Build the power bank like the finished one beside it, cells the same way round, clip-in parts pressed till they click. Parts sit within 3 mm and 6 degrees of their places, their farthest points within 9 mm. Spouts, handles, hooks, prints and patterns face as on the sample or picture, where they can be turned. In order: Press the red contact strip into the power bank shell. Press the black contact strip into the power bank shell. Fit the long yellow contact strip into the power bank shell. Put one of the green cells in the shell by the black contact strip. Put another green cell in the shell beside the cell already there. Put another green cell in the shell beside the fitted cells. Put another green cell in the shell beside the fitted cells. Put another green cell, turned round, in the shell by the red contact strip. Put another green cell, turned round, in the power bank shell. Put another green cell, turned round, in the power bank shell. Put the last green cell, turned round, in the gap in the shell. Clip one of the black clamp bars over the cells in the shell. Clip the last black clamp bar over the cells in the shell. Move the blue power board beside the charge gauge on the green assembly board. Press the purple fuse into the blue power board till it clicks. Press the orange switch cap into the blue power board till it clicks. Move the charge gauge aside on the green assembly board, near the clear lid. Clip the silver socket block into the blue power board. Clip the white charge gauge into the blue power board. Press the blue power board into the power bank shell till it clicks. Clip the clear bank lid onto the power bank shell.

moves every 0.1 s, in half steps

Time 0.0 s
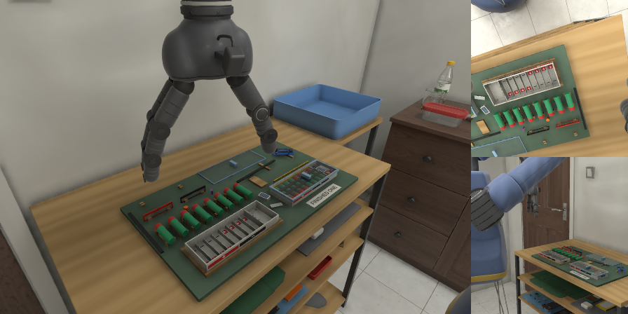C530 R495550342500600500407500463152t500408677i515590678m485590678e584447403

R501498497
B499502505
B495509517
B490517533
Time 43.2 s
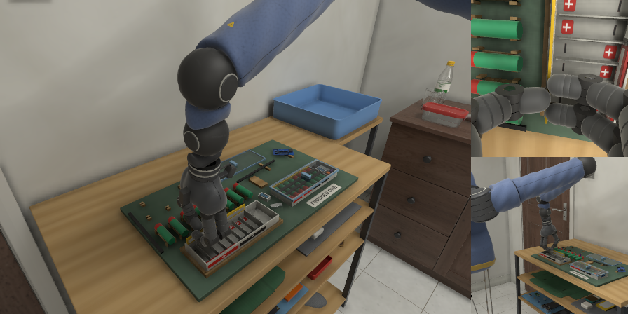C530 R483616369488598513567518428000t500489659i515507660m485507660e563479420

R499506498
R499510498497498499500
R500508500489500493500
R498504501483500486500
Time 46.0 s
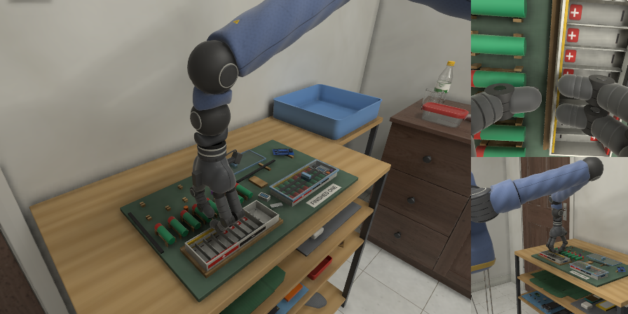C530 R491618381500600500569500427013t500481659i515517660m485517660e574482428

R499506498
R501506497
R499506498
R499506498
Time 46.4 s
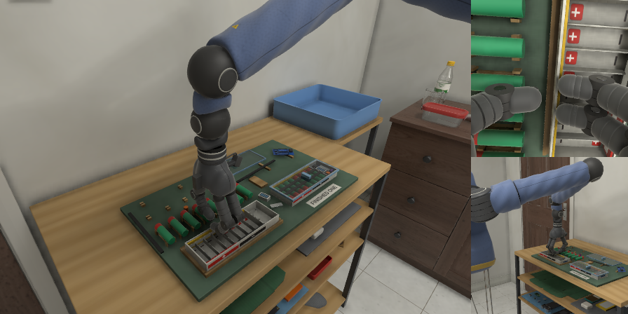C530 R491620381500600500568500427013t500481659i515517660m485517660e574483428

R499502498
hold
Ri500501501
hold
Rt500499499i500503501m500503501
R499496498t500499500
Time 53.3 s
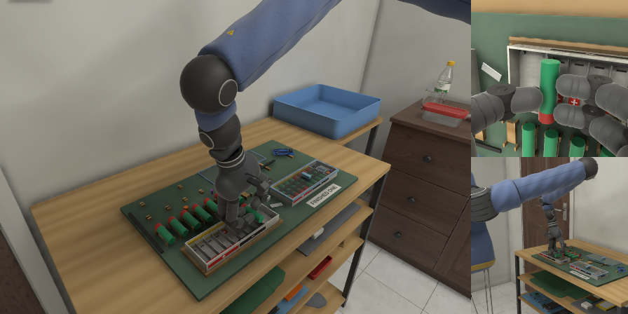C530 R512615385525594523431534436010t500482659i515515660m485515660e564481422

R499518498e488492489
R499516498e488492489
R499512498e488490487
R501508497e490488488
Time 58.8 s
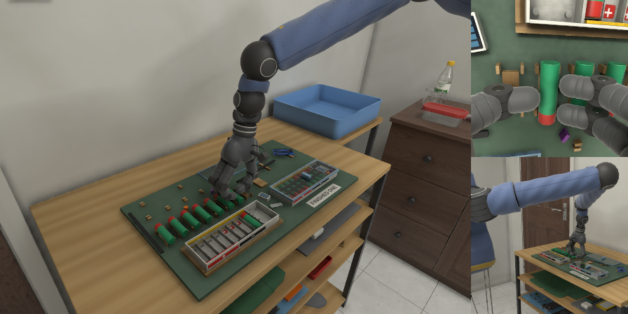C530 R501621411485598486429479433016t500480659i515518660m485518660e610488443

Rt500506500i500496500m500496500
Ri500495500m500495500
Rt500502500i500495500m500495500
Rt500500499i500495500m500495500
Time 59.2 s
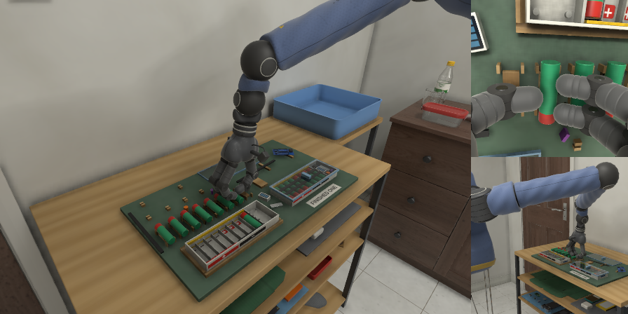C530 R501621411485598486429480433010t500482660i515515660m485515660e610488443

Rt500502498i500499499m500499499
Rt500505497i500499498m500499498
Rt500507496i500498498m500498498
hold
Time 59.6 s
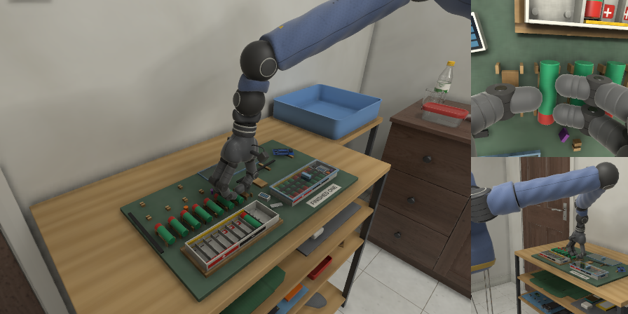C530 R501621411485598486429480433010t500482659i515515660m485515660e610488443

Rm500496498
R499492498i500496498
R499486498
R501476496t500506497
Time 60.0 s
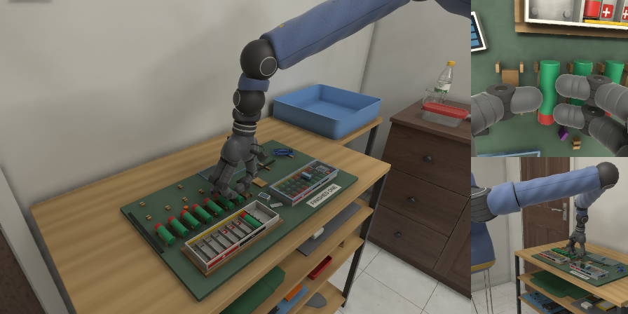C530 R501620411485598486429479433010t500482659i515515660m485515660e610488442

R503470489501500497500
R508466464510500491500e468466485
R511470436517500482500e430452471
R516480416523500474500e396462461
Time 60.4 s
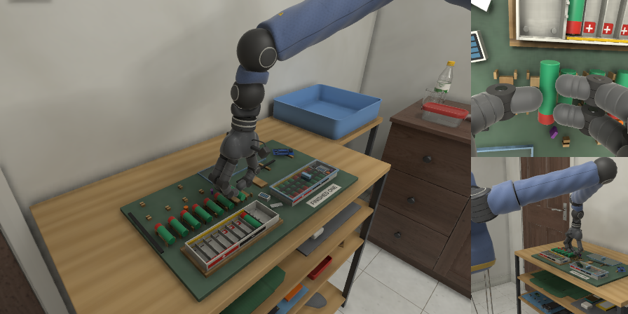C530 R503614404490599492428487432010t500482659i515515660m485515660e604481439

R516490409527500471500e371472450
R517496413527500471500
R516496417525500473500
R515500433517500480500
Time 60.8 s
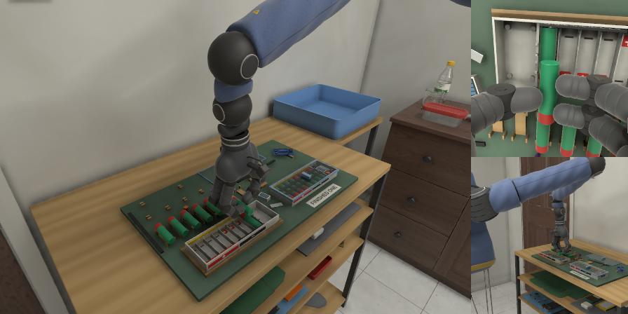C530 R507613388510599510428514432010t500482659i515515660m485515660e579475428

R510504451511500488500
R506504473
R503500489501500497500
hold
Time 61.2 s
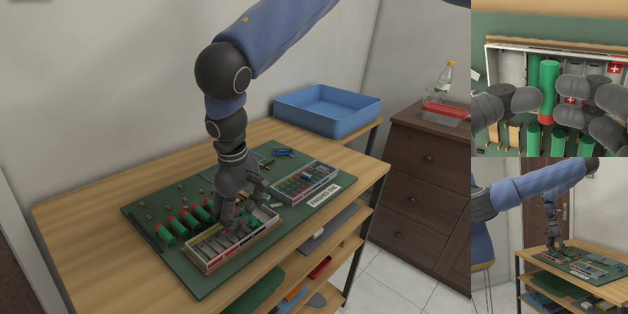C530 R508614381514598515428521433010t500482659i515515660m485515660e570475423

hold
R501510496
R501522496
R499526496e489518499
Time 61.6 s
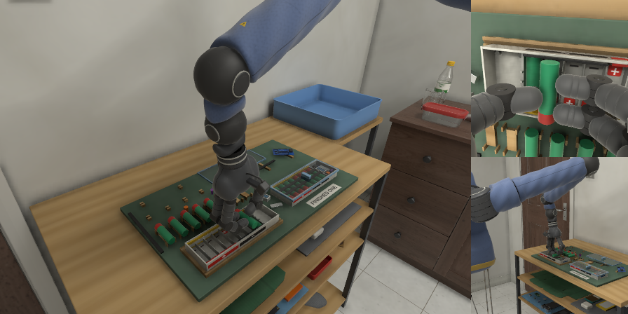C530 R508617381515598514429521433010t500482659i515515660m485515660e569477424

R499522498
R499516498
R501516497
hold
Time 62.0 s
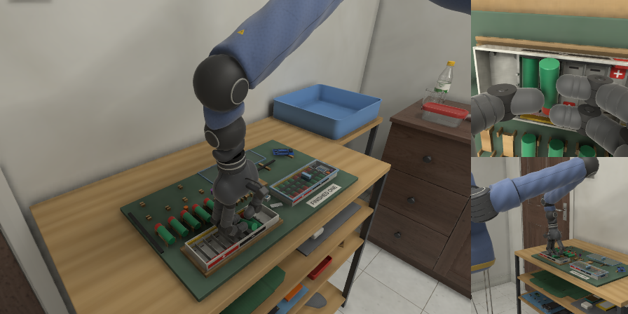C530 R508619381515598514429521433007t500484656i515515660m485511658e568478423

hold
hold
R501502496
R501492496
R501486496
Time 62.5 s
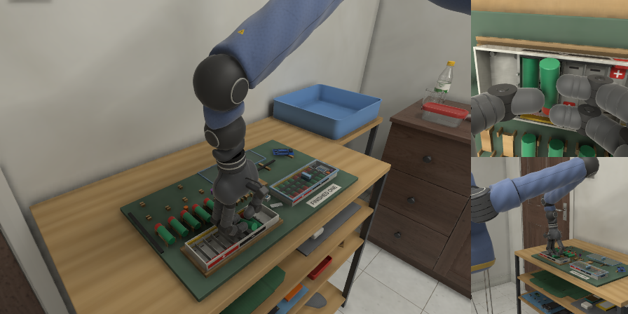C530 R508619381515598514429521433006t500484657i515515660m485511658e569477423

R501482496t500504499
R501480497t500501500i500498499m500501501
R501480497t500500501i500499501m500500501
R499486498t500500502i500499502m500499502
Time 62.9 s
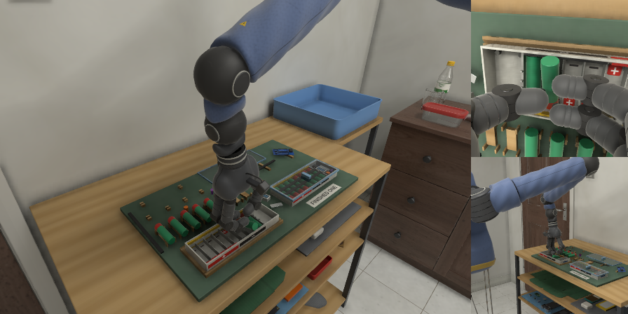C530 R508615381515598514429521433001t500487657i515511659m485511659e570475423

Rt500503502i500497502m500497502
Rt500504501i500496501m500496501
Rt500501500i500499500m500499500
Rt500501499i500498499m500498499
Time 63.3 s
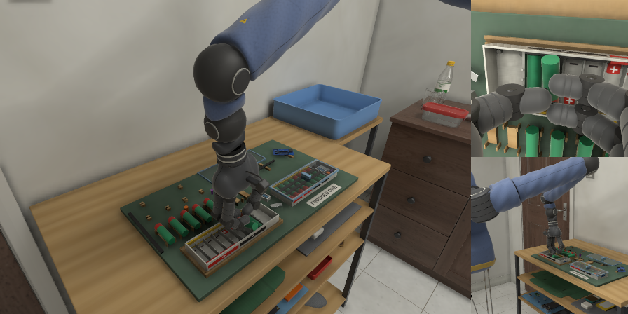C530 R508615381515598514429521433000t500490658i515509660m485508660e570475423

Rt500503498i500497498m500497498
R499498498496500499500
R500498500484500495500t500498500i500502500m500502500
R501500502474502489500t500491501i500509501m500509501
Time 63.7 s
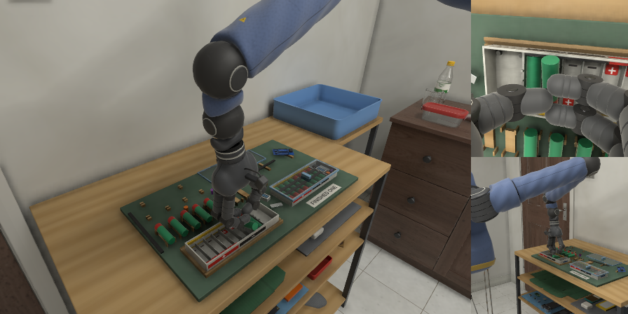C530 R508615381517598507429518432000t500490657i515508659m485508659e572476425

R499500504466502485500t500489502i500511501m500511501
R499502504464502484500m500509501
R499502503464502484500i500505500m500505500
R500502500471502486500t500498500
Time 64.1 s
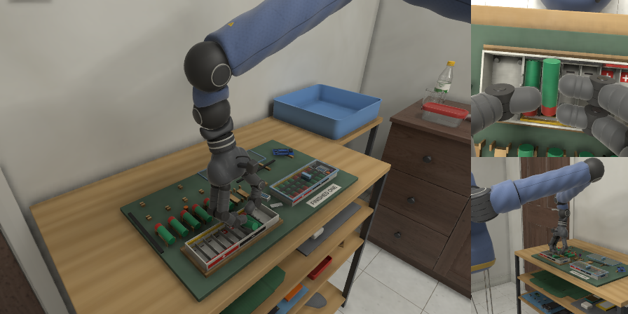C530 R508616382528594482430508429014t500481659i515518660m485518660e576483429

R501506497e497516503
R502508493
R506510492500500500500
R504510492
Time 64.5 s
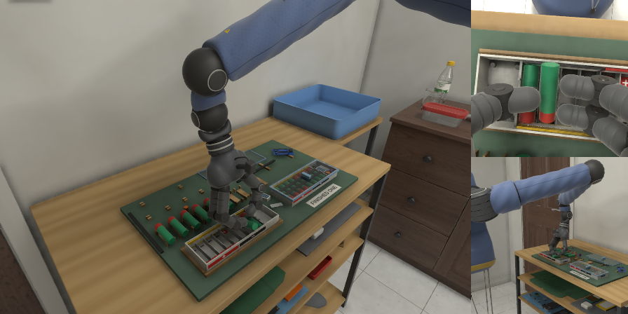C530 R509617381530593479430507429016t500480659i515518660m485518660e575485430

R503510497
R501506496
R501502496
hold
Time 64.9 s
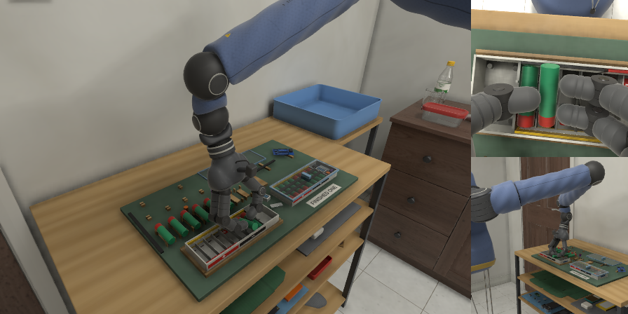C530 R509619381530593479429506429016t500480659i515518660m485518660e575487430

hold
hold
Rt500506500i500495500m500495500
hold
Ri500495500m500495500
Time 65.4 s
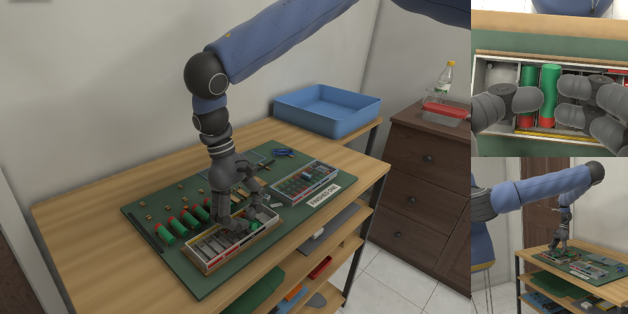C530 R509619381530593479429506429010t500483660i515516661m485516661e575487430

Rt500500499i500499500m500500499
Rt500502497i500498498m500498498
Rt500504497i500497498m500497498
Rt500505497i500497498
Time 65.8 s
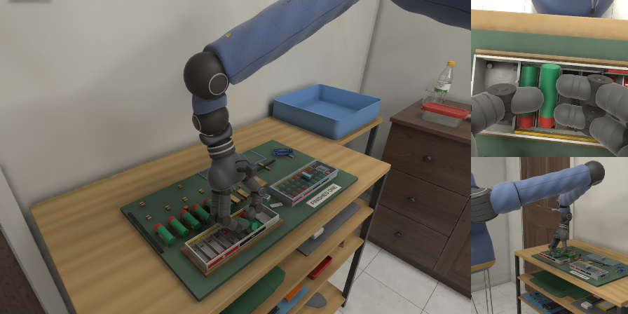C530 R509619381530593479429506429010t500483659i515515660m485515660e575487430

R501496497
R501494497505500503500m500496498
R499490496516498505500i500497499
R499488496528498510500
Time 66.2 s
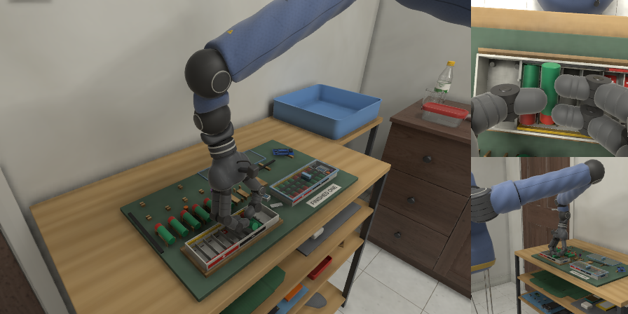C530 R509618381527595486430510429003t500487656i515513659m485512658e575485430

R500488494535496510500t500501500m500499500
R501488496533496511500t500501501i500499500m500499501
R498490494528498508500t500502502i500497501m500498502
R499494498518500505500t500503502m500497502e480482483
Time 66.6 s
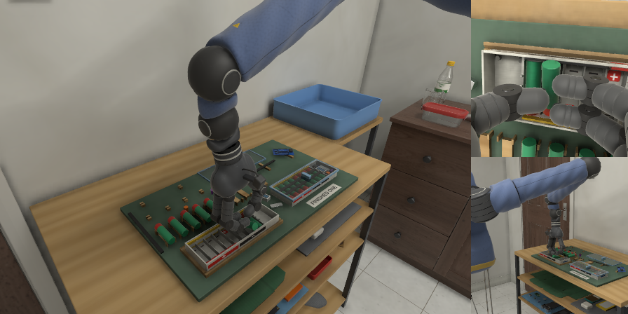C530 R509616381521598507430520432000t500488658i515511659m485511660e571479425

R499496498t500503501i500496501m500496501
Rt500499500i500500501m500499500
Rt500501499i500499500m500498499
Rt500503498i500497499m500497498
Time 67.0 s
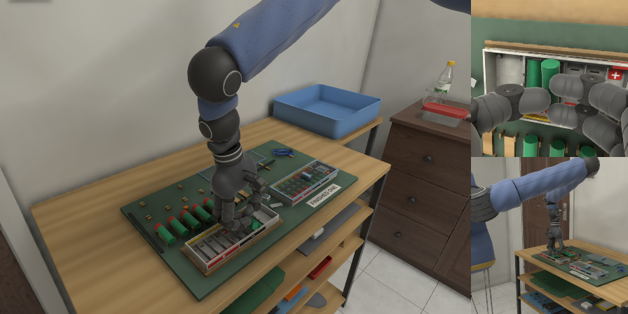C530 R509616381521598508430520432000t500490658i515509660m485508660e570477424

Rt500505498i500496498m500496498
hold
R499496498497500499500t500502499i500499499m500499499
R500496500489500497500t500497500i500503500m500503500
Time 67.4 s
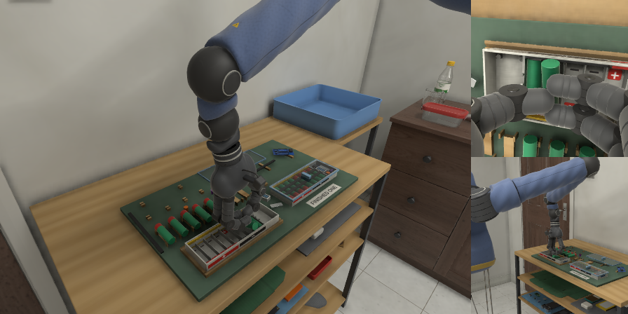C530 R509616381521598507430520432000t500493657i515507659m485506659e570477424

R500496500479502494500t500491501i500509501m500509501
R499496503472502492500t500488502i500511501m500511501
R497498503470502491500m500509501
R499500503470500491500
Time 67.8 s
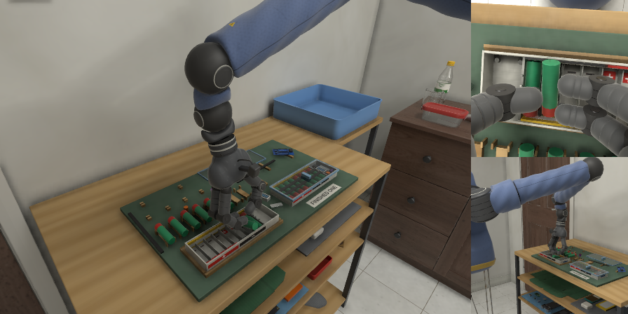C530 R509616381526596490430512430012t500482658i515517660m485516660e575482428

R500502500474500491500
R501506497
R503510495
R504510492500500500500
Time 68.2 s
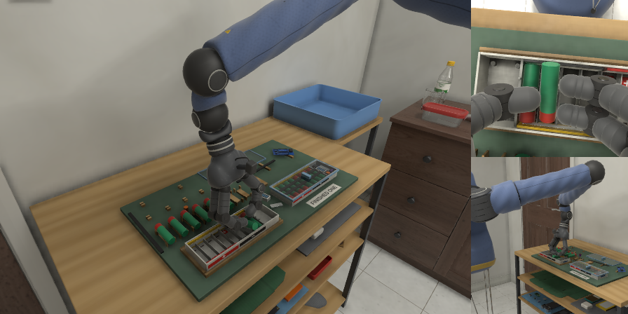C530 R509618381530593479430506428015t500480659i515518660m485518660e576486430

R505508494
R503506495
R501504496e498504501
Re497500499
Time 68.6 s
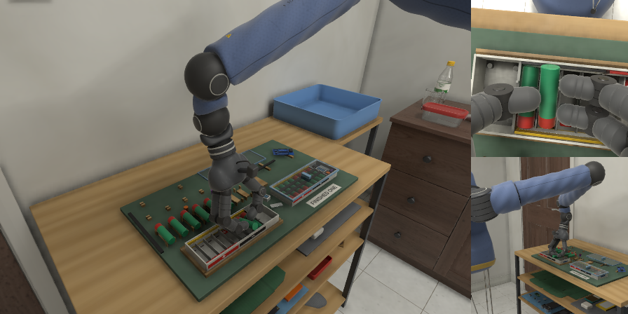C530 R509619381530593479430506429015t500480659i515518660m485518660e576487430

hold
R501498497
hold
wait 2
Rt500506500i500495500m500495500
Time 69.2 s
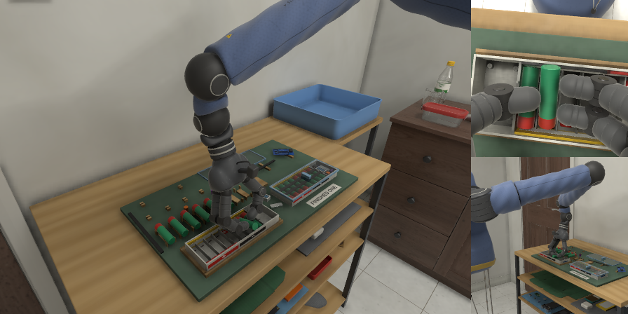C530 R510620381530593479430506429015t500480659i515518660m485518660e576487430

hold
Rt500505500i500495500m500495500
Rt500501498i500499499m500499499
Rt500503497i500498498m500498498
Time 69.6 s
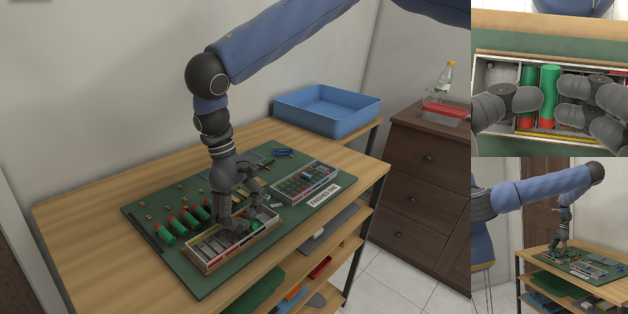C530 R510619381530593479430506429011t500483659i515516661m485516661e576487430

Rt500505496i500497497m500497497
Ri500496498m500496498
hold
R499494498
R499492498
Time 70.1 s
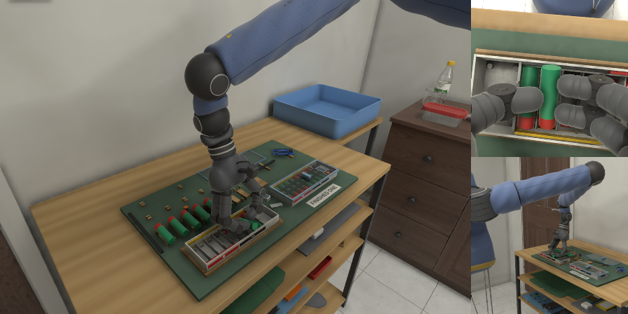C530 R510619381530593479430506429011t500483659i515516660m485516660e576487430

R499490498
hold
hold
hold
hold
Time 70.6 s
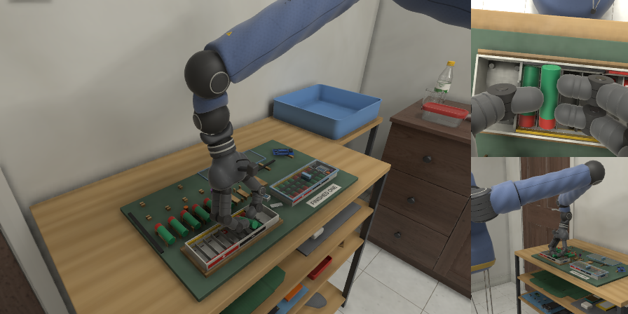C530 R510619381530593479430506429011t500483659i515516660m485516660e576486430

R501494496509500503500
R501492496516500505500
R498490494523498507500
R499492496528498508500
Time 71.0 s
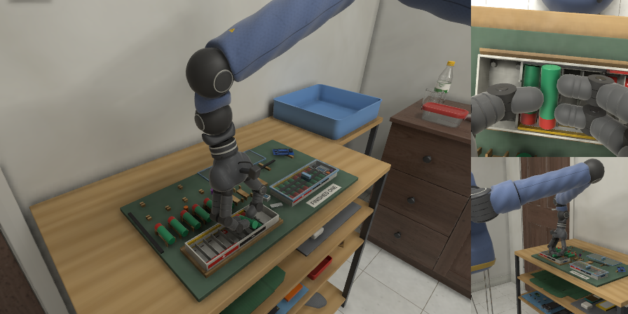C530 R509618381527596488430511429011t500483659i515516660m485516660e575484429

R499492496530498509500e477474480
R499492496526498509500e476474478
R499494496519498507500
R499494498514498504500
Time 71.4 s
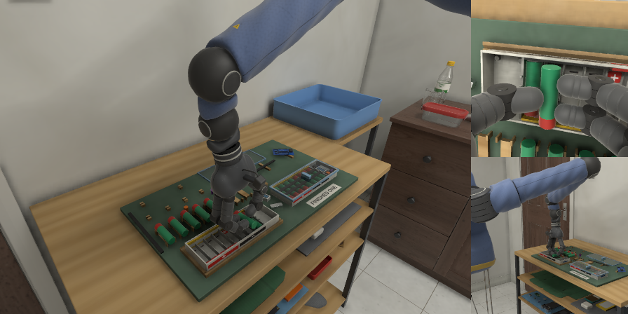C530 R509617381521598506430519431011t500483659i515516660m485516660e571478425

hold
hold
hold
hold
R499500496500502500500
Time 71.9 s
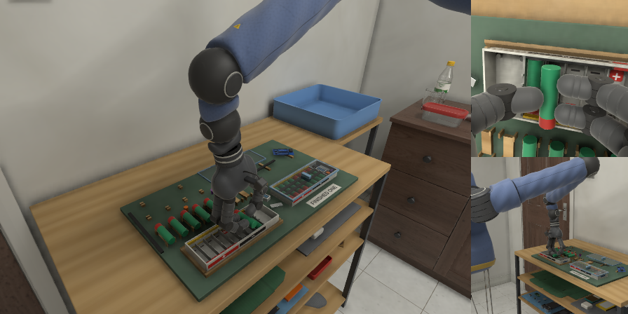C530 R509617381520598509430521431011t500483659i515516660m485516660e570477424

R499504498
R499506498
R501506497503500501500
R503508495508500506500
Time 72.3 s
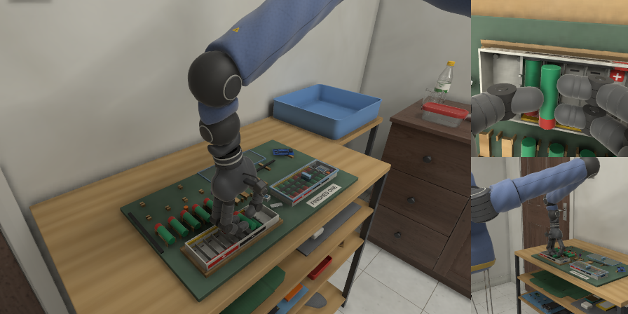C530 R509618381520598509430521432011t500483659i515516660m485516660e569479424

R503510495511500509500
R503510495509500508500
R501506496506500505500
R499502498503500503500
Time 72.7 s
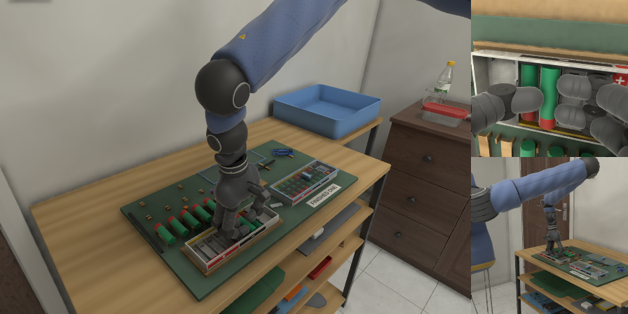C530 R509621381515598515429521433011t500483659i515516660m485516660e568479424

hold
R501498497
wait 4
R501498497
hold
hold
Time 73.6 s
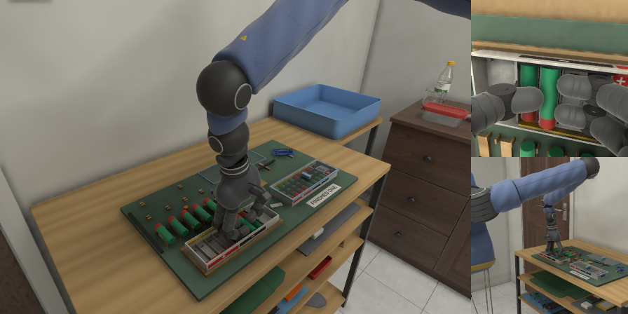C530 R509621381514598515429521433011t500483659i515516660m485516660e568480424

hold
Rt500503499i500498499m500498499
Rt500499500i500499500m500499500
Rt500498500i500502500m500502500
Ri500503500
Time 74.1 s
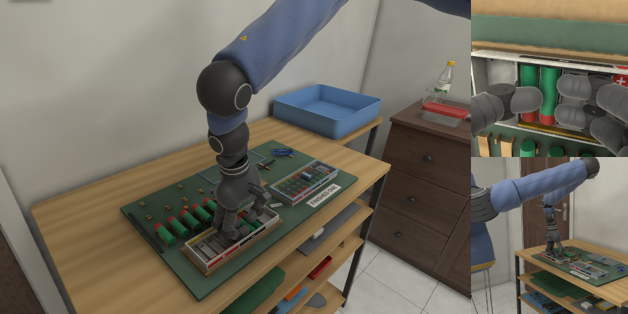C530 R509621381514598515429521433012t500482659i515517660m485517660e568480424

Rt500498500i500502500
Ri500501500
R499496498m500501500
R499492498
R498482501
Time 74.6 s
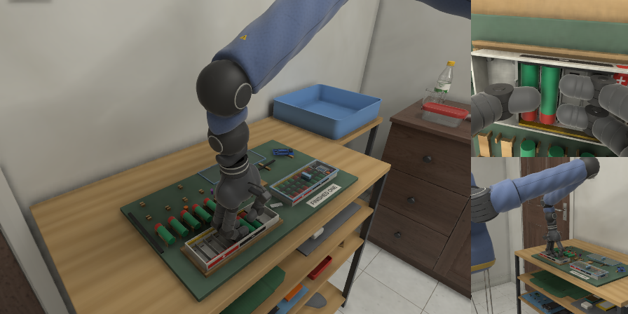C530 R509621381514598515429521433015t500480659i515518660m485518660e569479424

R495468506499500503500
R487462525490500509500e552472519
R473470554479500519500e595482544
R459480578471500528500e629514565
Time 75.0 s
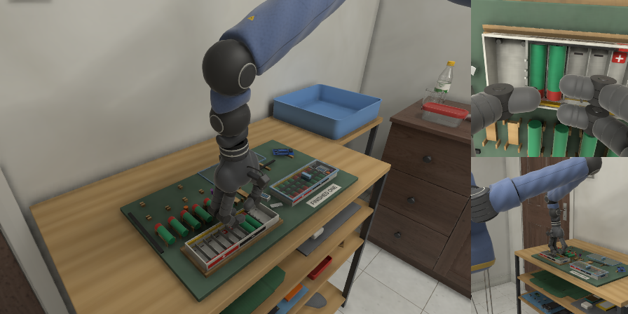C530 R506615386508599508428512432016t500480659i515518660m485518660e579474428

R454492588466500533500e645552574
R455500583468500533500e628560563
R464504566479500526500e586548540
R475504539488500514500
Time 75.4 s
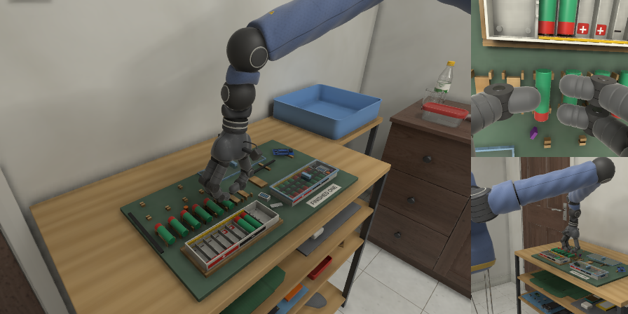C530 R497614403488599488428483432016t500480659i515518660m485519660e602483439

R486502515496500508500
hold
hold
hold
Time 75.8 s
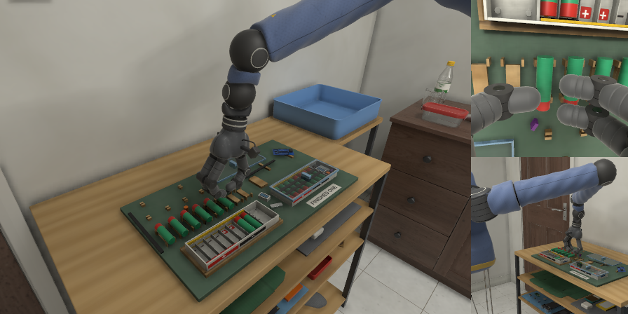C530 R495615405485598486429479433016t500480659i515518660m485519660e605485440

R501512497
R499524498
R499528498
R499522498
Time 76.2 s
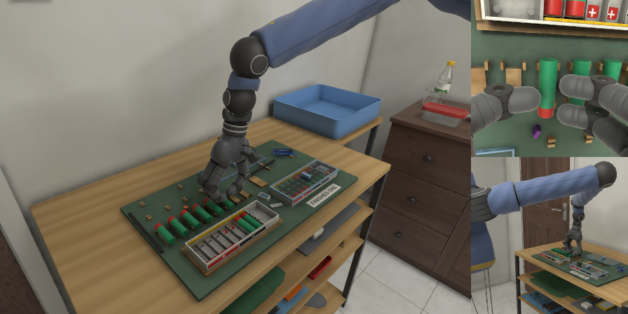C530 R495619405485598486429479433016t500480659i515518660m485519660e604488441

R501516497
R501510497
hold
hold
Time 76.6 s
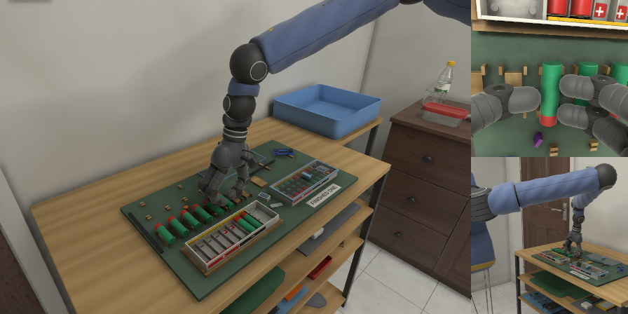C530 R495622405485598486429479433016t500480659i515518660m485519660e603490441

hold
Rt500505500i500495500m500495500
hold
Rt500505500i500495500m500495500
Rt500500499i500499499m500499499
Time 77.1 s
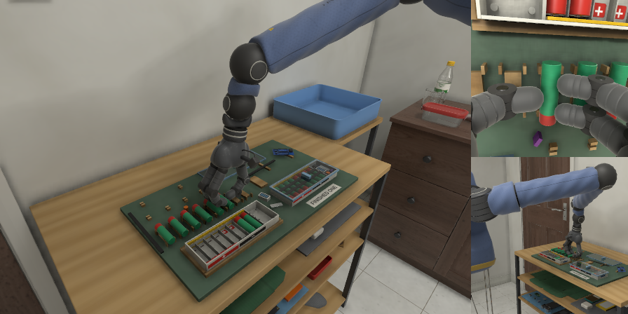C530 R495621405485598486429479433011t500483660i515516661m485516661e603490441

Rt500502498i500497498m500498498
Rt500504496i500496497m500496497
R501496497
R501492497
R501484497
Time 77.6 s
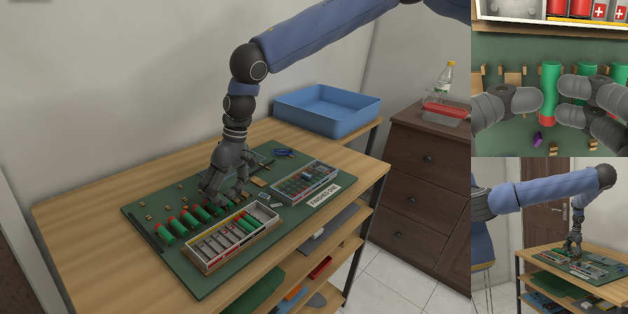C530 R495621405485598486429479433011t500483658i515516660m485516660e603490441

R501472496501500497500e499484496
R504462480504500492500e479466486
R510458453510500484500
R518464430517498474500
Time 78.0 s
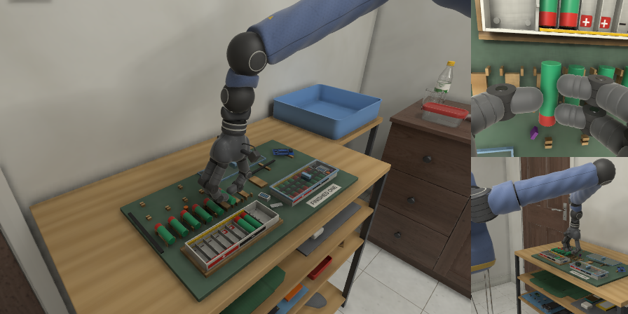C530 R497615401490599489428485432011t500482658i515516660m485516660e599483439

R522478416521498466500e383464448
R523490413522498464500e370478440
R526498414521498466500e373486435
R524504428516500472500e394494443
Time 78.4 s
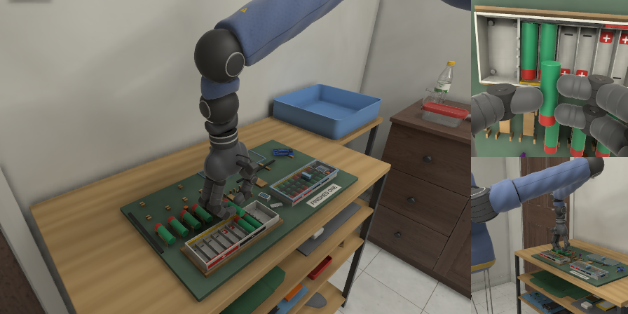C530 R502613385512599504428511431011t500482658i515516660m485516660e576476427

R516510449509500482500e427502460
R509512470505500490500e461508481
hold
hold
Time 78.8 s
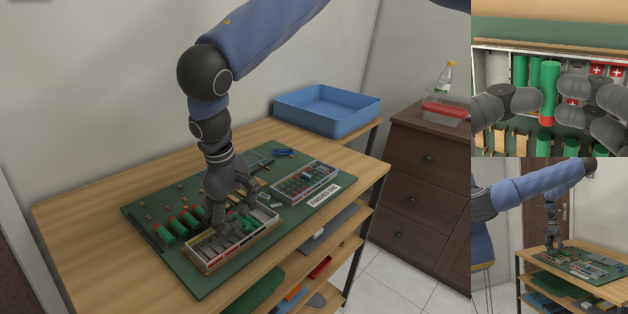C530 R505615378521597509430521432011t500482658i515516660m485516660e566477421

hold
hold
hold
R499506496
